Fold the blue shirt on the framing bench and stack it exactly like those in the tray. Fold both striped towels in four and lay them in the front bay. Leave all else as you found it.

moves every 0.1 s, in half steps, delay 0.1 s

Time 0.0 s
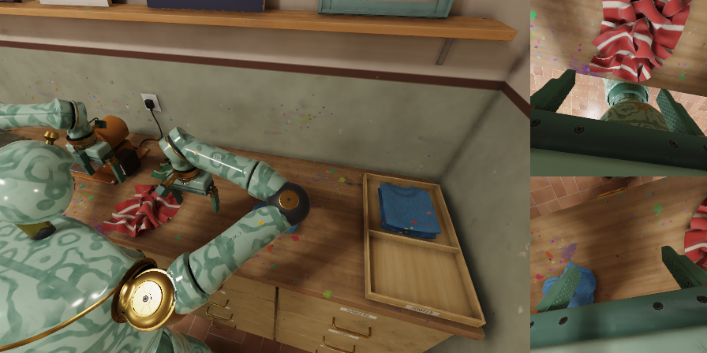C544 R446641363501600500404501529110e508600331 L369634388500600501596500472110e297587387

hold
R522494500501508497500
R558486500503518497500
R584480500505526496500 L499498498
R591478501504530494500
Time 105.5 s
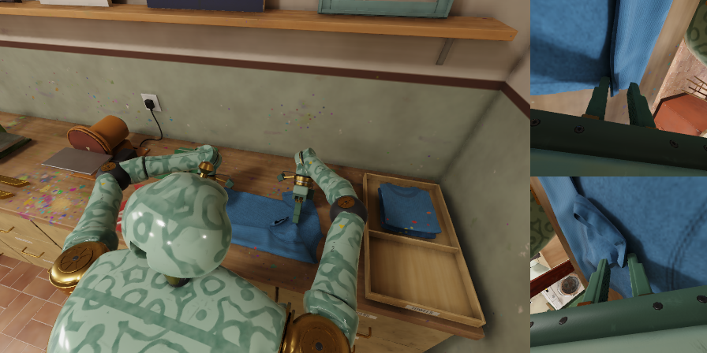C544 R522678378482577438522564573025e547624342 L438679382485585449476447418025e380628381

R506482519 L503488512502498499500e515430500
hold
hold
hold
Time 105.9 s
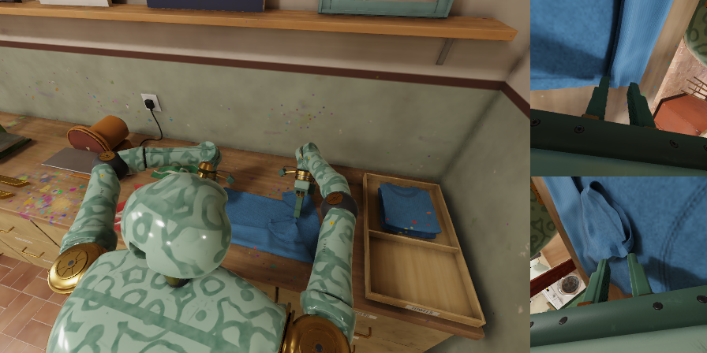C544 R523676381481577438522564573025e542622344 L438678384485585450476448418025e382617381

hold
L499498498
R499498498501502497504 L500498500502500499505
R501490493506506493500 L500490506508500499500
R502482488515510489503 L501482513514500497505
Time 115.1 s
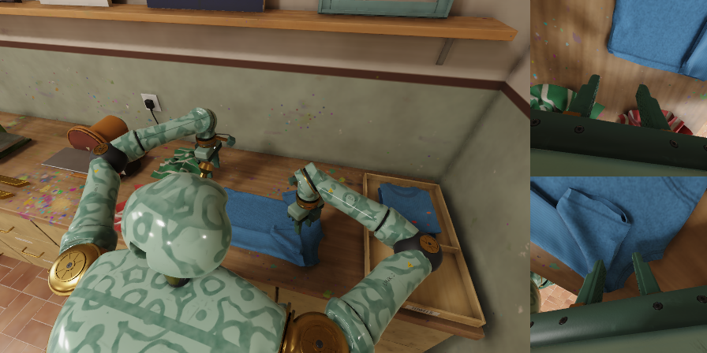C544 R526668365500600499576500565037e580625317 L445657419500600500472500404050e385609381

R507478575502466499503
R507480575502466499500
R506482573502466499504
R503492570500466500500
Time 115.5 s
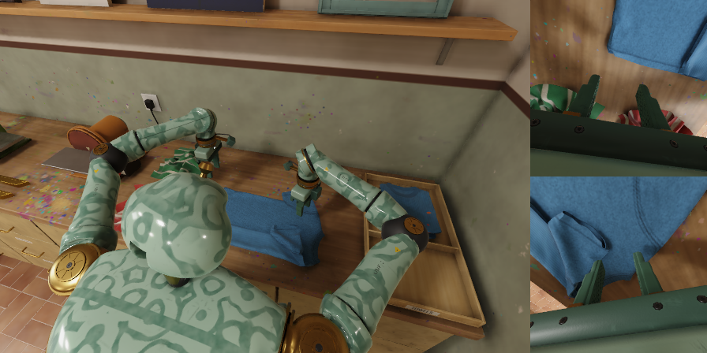C544 R528663380500600499558500582041e573619324 L445657419500600500472500404050e385609381

R501502566502466499500
R500508563502466499500
R499508561502466499500
R499508561502466499503
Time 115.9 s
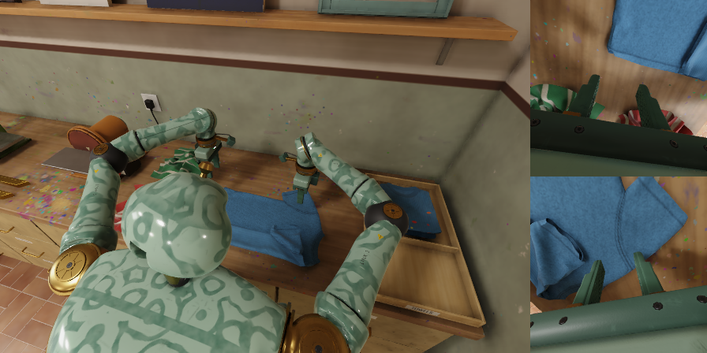C544 R528664394500600499536501593041e565616332 L445657419500600500472500404050e385610381

R500510563502466499500
R500510563502466499500
R500510563502466499500
R500510563502466499500
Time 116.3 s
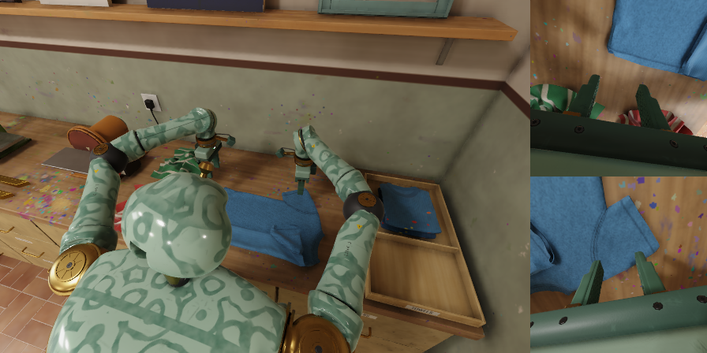C544 R528666407500600499513501599044e554616339 L445657419500600500472500404050e385609381

R500510558502468499500
R498506538502478499500
hold
hold
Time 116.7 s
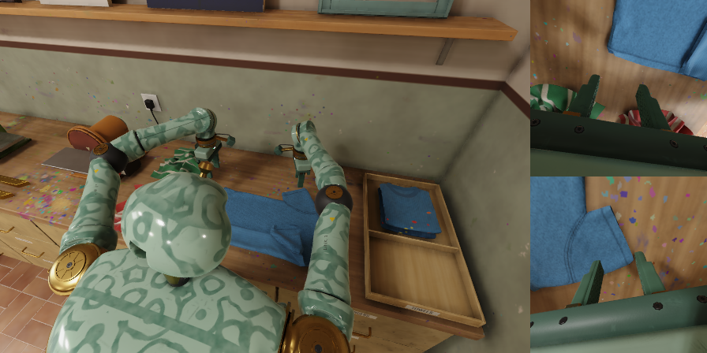C544 R528667417500600500494500600044e538617345 L445657419500600499472499404050e385609381

hold
R504512500500496500500 L507524501502500499497
R511526500500490500497 L517550504502500499494
R515534500500488500500 L523564503
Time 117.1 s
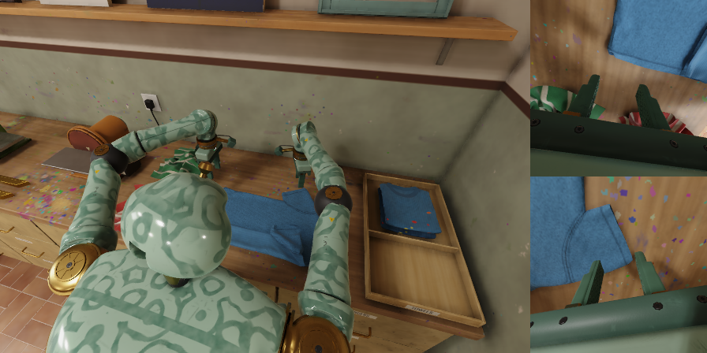C544 R529669417500600500492500600043e537618345 L446660420500600500472500404044e385610381

R515534500500486500497 L523562503
R513532501500488500500 L520562502
R511534500500488500500 L519560503500500500500
R508536499 L512556502
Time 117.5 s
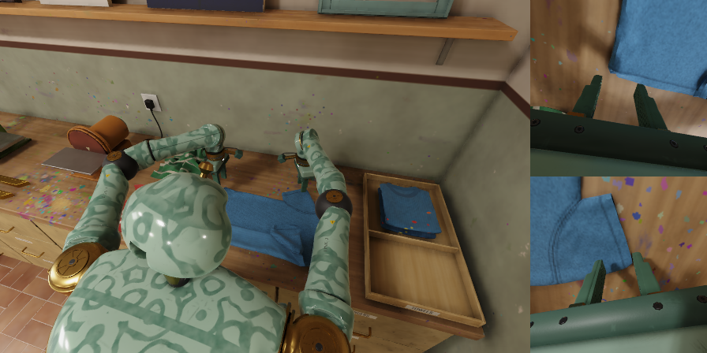C544 R531676417500600500483500598038e539621346 L450674420500600500471500404044e388618383

R504536498 L504550500500500500497
R499526498 L499534498
R497514499 L499518498
R499508498 L499508498
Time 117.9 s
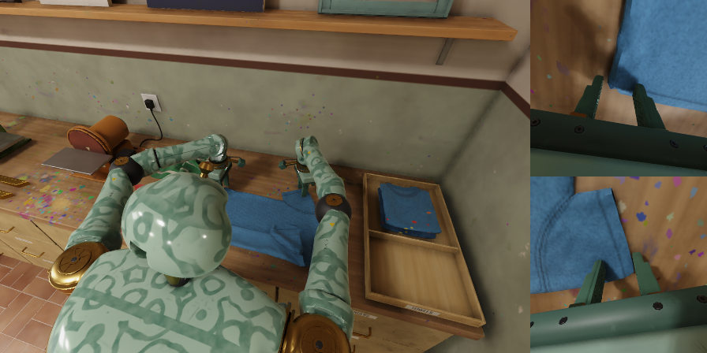C544 R532683417500600500480500598038e539625346 L451683421500600500471500404041e390624383

R501508497 L501508497
hold
hold
R500506500
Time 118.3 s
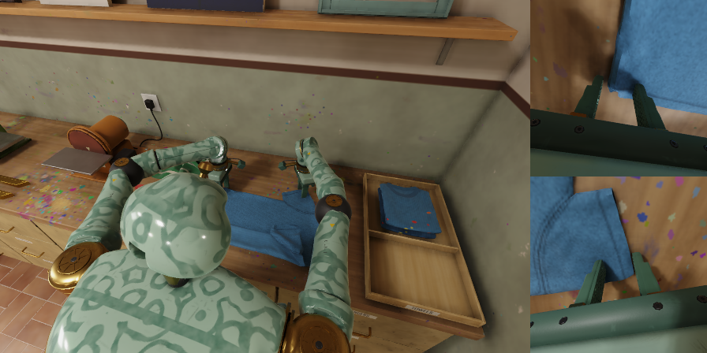C544 R532683417500600500480500598038e539626345 L451684421500600500471500404041e390625383

L500498500
hold
hold
hold
R501506497500500500490 L498498496500500500492
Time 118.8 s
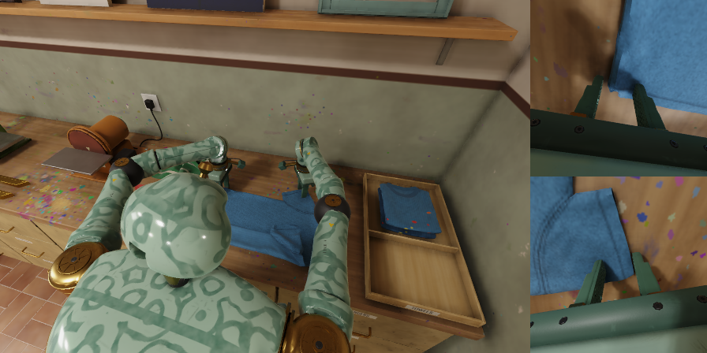C544 R532683417500600500481500598038e539626346 L451684421500600500471500404041e390625383

R500504496500500500490 L498500494500500500484
R500504496500500500490 L497500493
R500504496500500500490 L499500492500500500490
R500504496502498499494 L499498492500500500490
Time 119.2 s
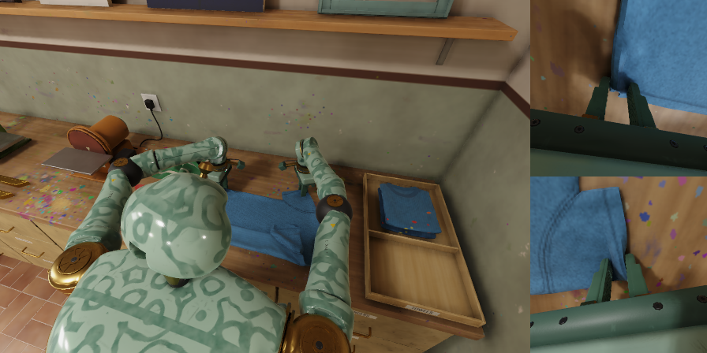C544 R532684417500600499481501598018e540626345 L451684419500600500471500404015e389625383

R502504495502498499491 L498500494500500500492
R502504495500500500500 L498500494500500500492
L497500493500500500495
R500502496 L499498492
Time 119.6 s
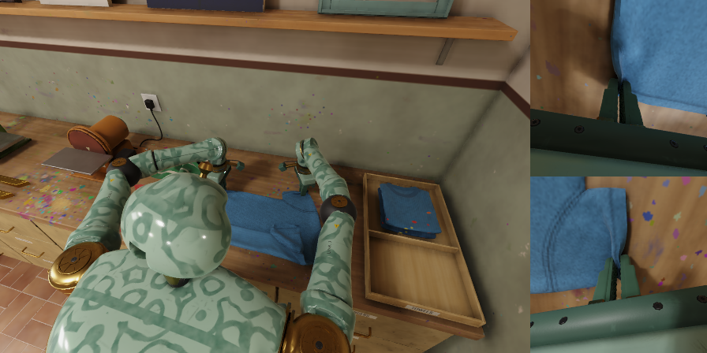C544 R533683416501600500480500598008e542626345 L451684418500600500471500404002e388625383

R501502493 L499498492
hold
hold
L499500498
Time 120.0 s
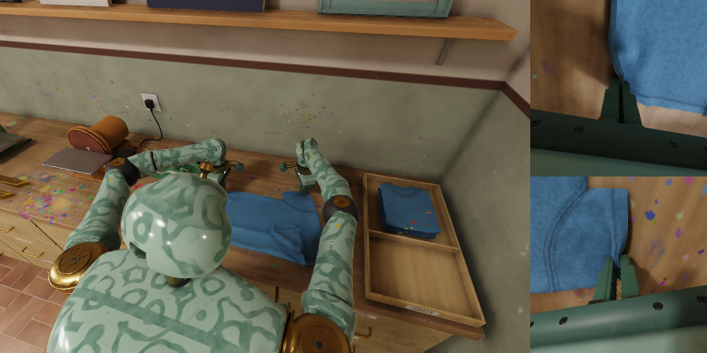C544 R533683415500600500480500598008e543625344 L450684417500600500471500404002e387625383

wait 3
R500488494500504500500 L499492498
R498472490500506500500 L499486498
R497462488500506500495 L498482496
R497460486500508500500 L498482496
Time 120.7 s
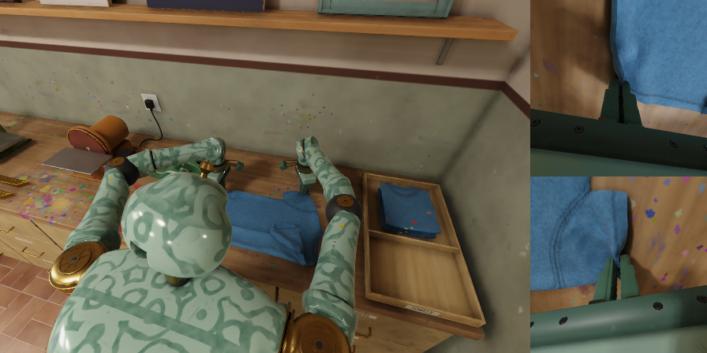C544 R533680414501600500483500599007e545624343 L450683417500600500471500404002e387624383

R496462480503512501500e533488484 L498484494504500498500
R493464473504514500500 L499488492506500500500
R493466466504516500500 L497488488508500499500
R491466467504516498500 L496490491507500497500
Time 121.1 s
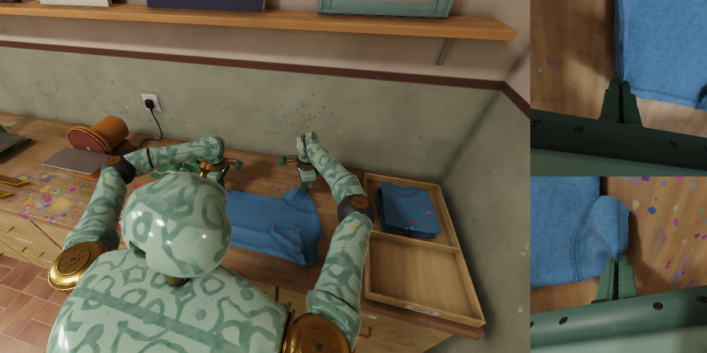C544 R531673410501600502491498600003e551621340 L450680416500600503471503404002e385622382

R491468467504516498500 L496488491507500497500
R491468467504516500500 L496488491507500497500
R492472460504520500500 L497490486508500499500
R489476453504522500500 L496492484510500498500
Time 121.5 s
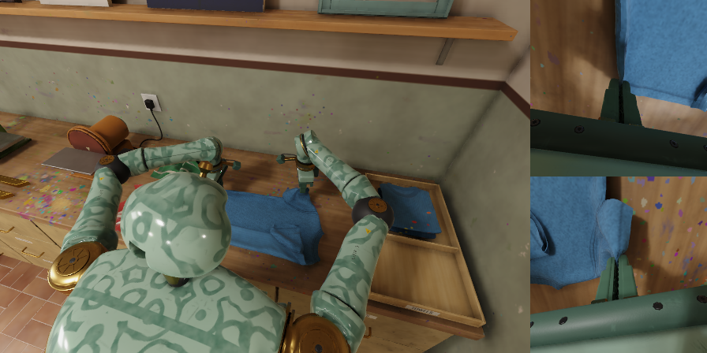C544 R530666403502600505503494600003e559617336 L449678414503600508471509405002e382621381

R486480450504524500500 L494494485512500497500
R485480448503524503500 L494494485511500495500
R485480448503524503500 L494494485509500496500
R485484448504524500500 L496494484509500496500
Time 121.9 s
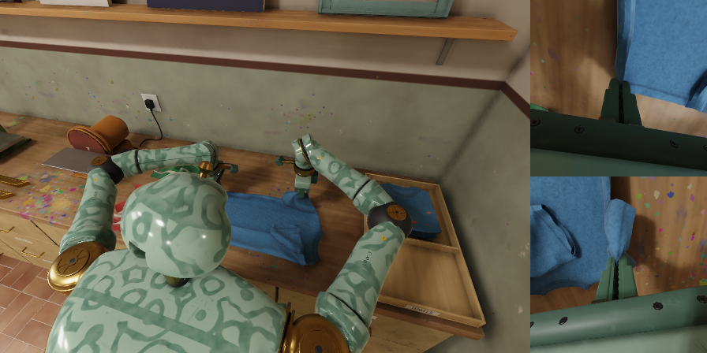C544 R527662393502600509520491598003e566616330 L448676411505599516472517406002e377621380

R485492448504524500500 L496496484512500497500
R484502446505524502500 L494500485512500497500
R483508444505524502500 L494502485512500497500
R483510444505524502500 L493502483512500497500
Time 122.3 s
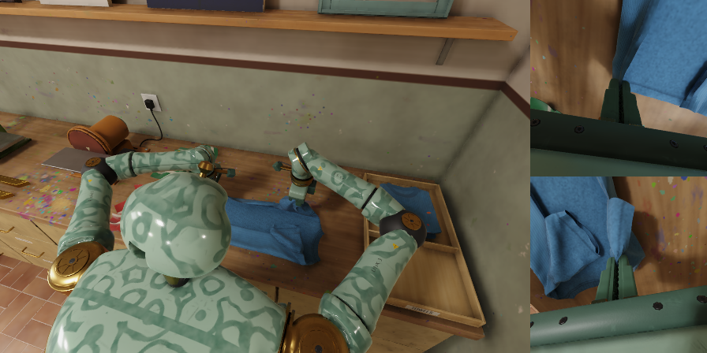C544 R525661383504599512534487593003e572617325 L447676408507597523472524407002e374621379

R483510444505524502500 L493502483514500497500
R484510446506524504500 L494502485514500497500
R486516450505522502500 L497502486509500496500
R488524455503518503500 L495504487507500497500
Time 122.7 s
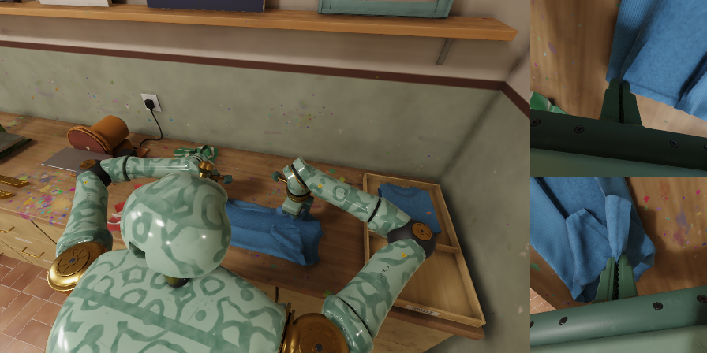C544 R521664371505598517552483584003e576620321 L446677405509594533473534410002e370622377

R487526458503516503500e508530492 L495506489507500497500
R487528458503516503500 L495506489508500499500e488500496
R487528458503516501500 L495504489508500499500
R488524461503514501500 L495502489507500497500
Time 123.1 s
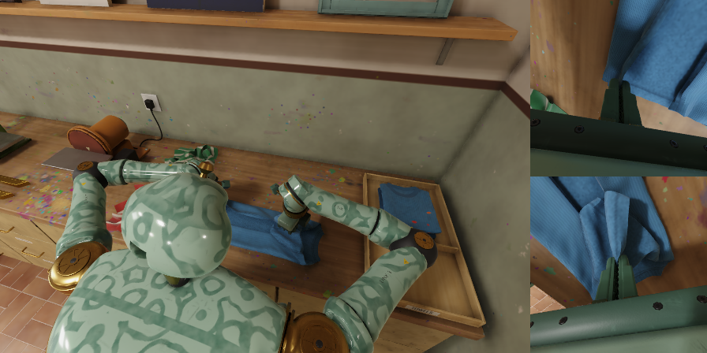C544 R519669363505598518560482578003e578625319 L445678403511592537473539412002e368623377

R492514475503510501500 L497504493506500498500
R498506490
hold
hold
